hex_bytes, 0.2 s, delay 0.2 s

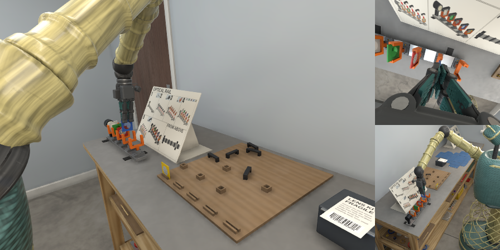R -290 256 994, -7 100 -4, 59 1 -81, 2. Base. Camera 1284, -2 30 95, 100 8 0

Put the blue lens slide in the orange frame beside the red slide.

8107FB8237F47E3802FFF800800800
